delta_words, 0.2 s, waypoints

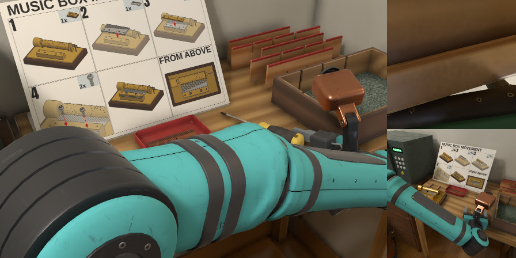R 165 508 690, -64 21 74, -76 -1 -65, 92. Camera 524, -1 56 83, 100 2 0

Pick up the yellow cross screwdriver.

R down 1
